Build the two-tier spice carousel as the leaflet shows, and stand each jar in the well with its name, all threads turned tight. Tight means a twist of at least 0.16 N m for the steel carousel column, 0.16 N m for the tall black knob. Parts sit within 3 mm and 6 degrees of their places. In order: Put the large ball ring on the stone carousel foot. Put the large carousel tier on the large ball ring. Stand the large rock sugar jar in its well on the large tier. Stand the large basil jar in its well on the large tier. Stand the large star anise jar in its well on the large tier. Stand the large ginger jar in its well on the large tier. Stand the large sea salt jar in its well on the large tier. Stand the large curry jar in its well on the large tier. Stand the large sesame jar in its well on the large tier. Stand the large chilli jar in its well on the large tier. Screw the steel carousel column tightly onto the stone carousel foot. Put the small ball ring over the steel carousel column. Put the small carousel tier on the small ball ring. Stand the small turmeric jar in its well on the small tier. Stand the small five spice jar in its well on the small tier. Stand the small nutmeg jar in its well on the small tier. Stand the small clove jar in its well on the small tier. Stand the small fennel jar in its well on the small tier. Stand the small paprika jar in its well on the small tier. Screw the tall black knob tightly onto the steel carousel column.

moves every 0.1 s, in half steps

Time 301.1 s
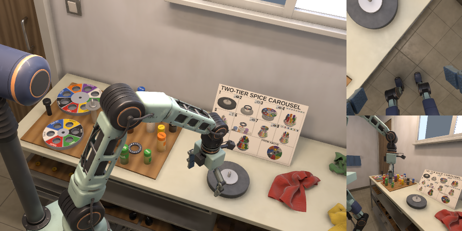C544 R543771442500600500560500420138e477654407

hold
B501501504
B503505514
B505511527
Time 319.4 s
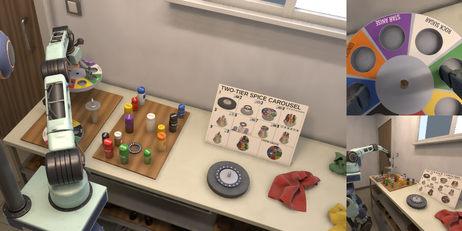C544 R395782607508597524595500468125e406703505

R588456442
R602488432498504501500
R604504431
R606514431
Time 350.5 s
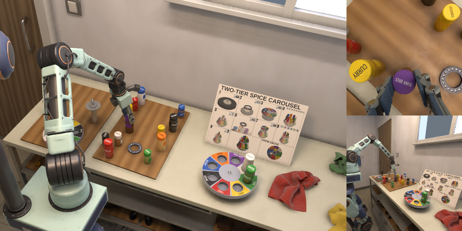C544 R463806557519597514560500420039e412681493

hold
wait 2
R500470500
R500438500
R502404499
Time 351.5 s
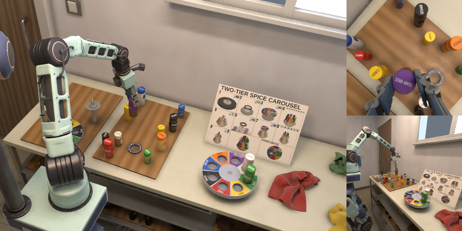C544 R471773554519597514559500420039e413667479

R609480459500518500500e536498505
R614506455500520500500
R620512452499518498500
R616514453499514498500
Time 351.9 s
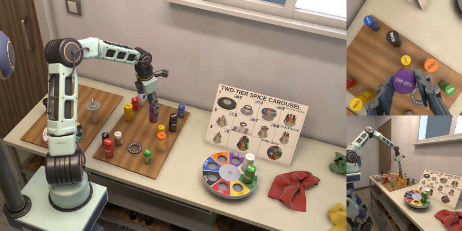C544 R497775544520597511548500412039e423668481

R618516452499514498500
R616516455500516500500
R618516452500516500500
R618514452501516498500e567530518
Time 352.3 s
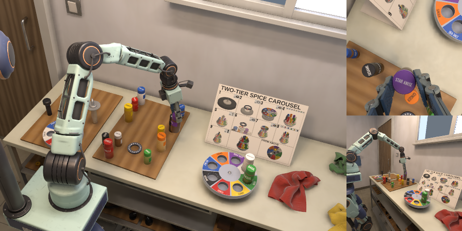C544 R519778535520598508539500408039e439672485

R618514452501514498500e569534517
R614514453499514498500
R618516452499516498500
R618516452501516498500
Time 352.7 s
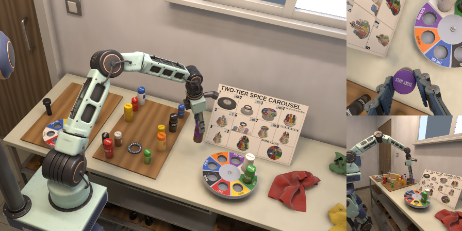C544 R548782524522597505526499403039e455681488

R614514453501514498500
R614514455501514498500
R614516455501514498500
R616516453501516498500
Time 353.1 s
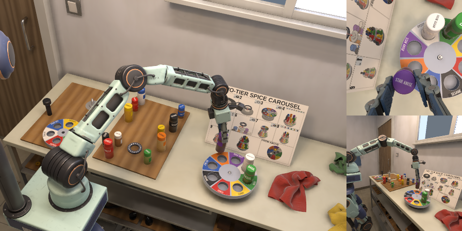C544 R574786513522597503515499401039e475693486

R609516457501514498500
R579520469501510498500
R549522481501506498500
R521512494
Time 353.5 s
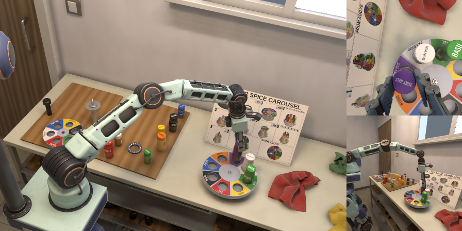C544 R589790507523597502508500400039e490706480

hold
hold
hold
R499514498
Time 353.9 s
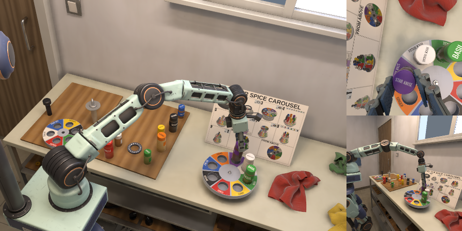C544 R589790507524597502508500400039e491706480

R497528497498500501500
R497532497e501518510
R498526501
R500516500
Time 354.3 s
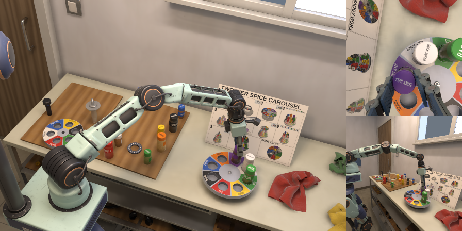C544 R589796507523597501508499400039e491709481

hold
hold
R500500500500500500513
hold
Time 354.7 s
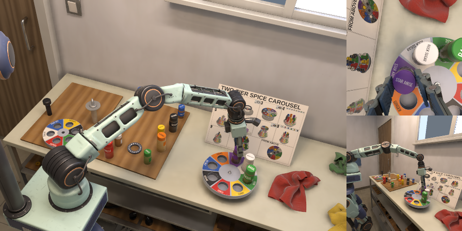C544 R589797507523597501508499400046e491710481

hold
hold
R498496501
R494474502
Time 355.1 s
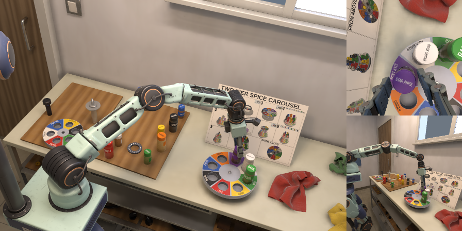C544 R589796507523597501508499400053e491710481

R481452505500498500507
R440462516501490502500
R401488526499480504500
R379500534498474507500
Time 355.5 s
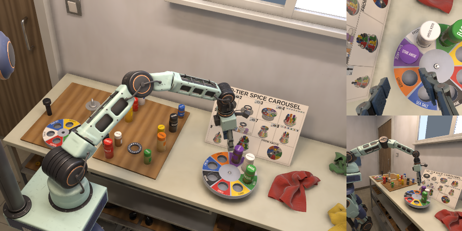C544 R573790511521598504519500402060e481697484

R376502533498474507500e419438521
R380504532497476505500e421446515
R378506532495476505500e427450507
R376504533496476507500e430454500
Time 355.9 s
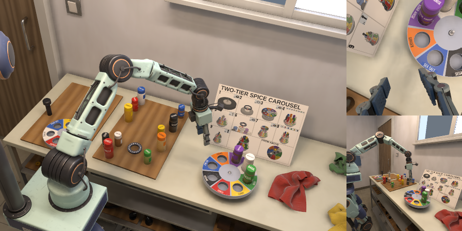C544 R546791518517598506537499407060e463683487

R378504532498476507500e435458497
R378504532498476507500e436462494
R376504533498476507500e438466492
R380504532498476507500e442472491
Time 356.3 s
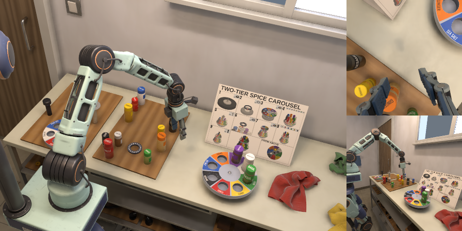C544 R519792525512599507554500416060e448674485

R390506529498478507500
R419518521497484505500
R454526512499490502500
R483520505
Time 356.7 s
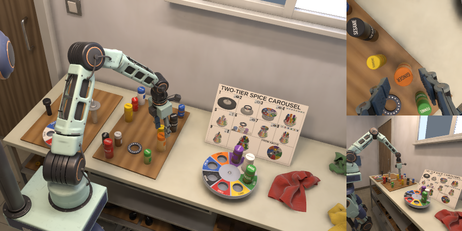C544 R504796529509599507563500422060e440672484

hold
R500500500
hold
R500504500
R501520502
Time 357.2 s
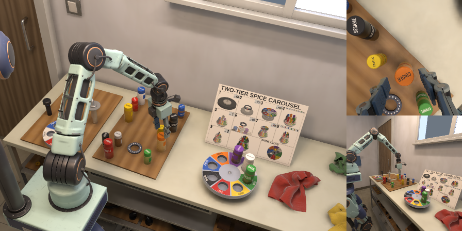C544 R504796529509599507563500422060e440672485

R502538501
R502544501
R500540500
R500522500
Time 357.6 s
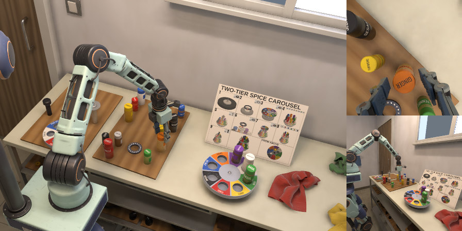C544 R504805529509599507563500422060e443676488

hold
R500500500
R499500498500500500472
hold
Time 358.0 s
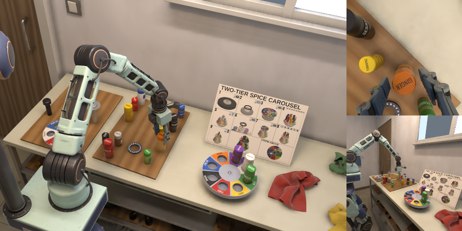C544 R504806529509599507563500422057e444677489

hold
hold
hold
hold
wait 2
